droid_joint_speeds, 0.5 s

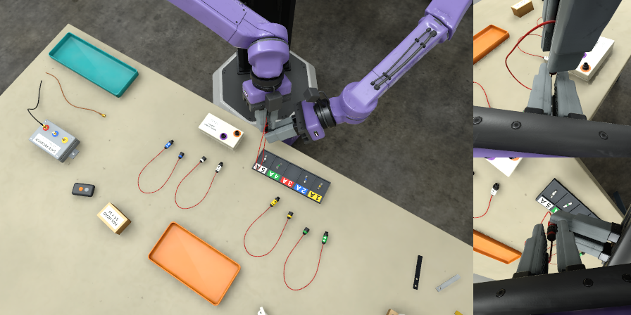R joints 128 15 51 98 -56 -67 71, 546 -45 149, 34 -3 -94, -31 94 -14, 16. L joints 94 34 65 90 8 -30 68, 559 -34 114, 14 -92 -38, -94 0 -34, 9. Torso joints 702. Camera 931 -84 955, -35 -4 -93, 4 100 -6

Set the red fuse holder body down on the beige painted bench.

[-0.23, 0.14, 0.27, 0.00, -0.14, -0.28, -1.79, 0.83, 0.00, 0.00, 0.00, 0.00, 0.00, 0.00, 0.00, 1.00, -0.001]
